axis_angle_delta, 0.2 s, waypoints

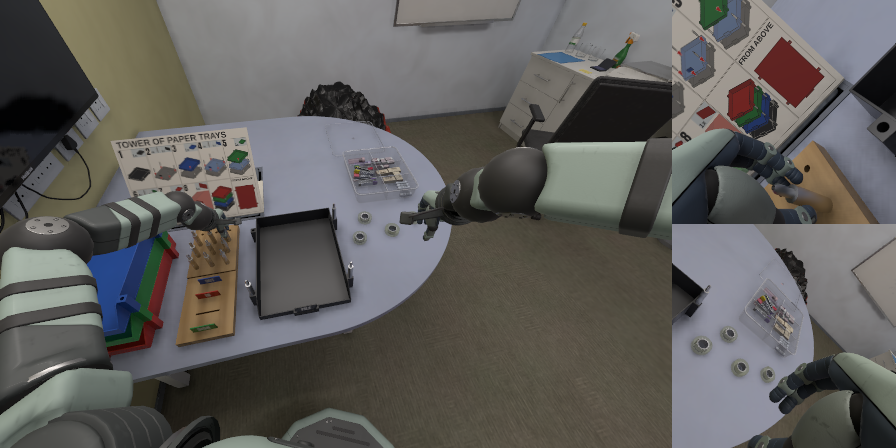R 503 -98 309, 0 -1 -100, 100 10 0, 30, tips 13 18 105, 20 60 105, 5 61 105, -9 34 55. L 586 464 74, 1 -1 -100, -88 -48 0, 18, tips 13 -23 104, 20 -53 105, 5 -55 105, -8 -34 55. Base. Camera 132 16 707, 65 12 -75, 19 -98 0

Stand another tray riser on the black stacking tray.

right position: 0.0 -0.1 0.0; gripper: 3.0; thumb: 0.0 0.0 0.0; index: 0.0 0.0 0.0; middle: 0.0 0.0 0.0; ring: 0.0 0.0 0.0
left position: 0.0 0.1 -0.2; rotation: 0.25 -0.97 0.00 0.6; gripper: 1.1; thumb: 0.0 -0.4 0.0; index: 0.0 0.5 0.0; middle: 0.0 0.4 0.0; ring: 0.0 0.0 -0.1
base: 0.0 0.0 0.0
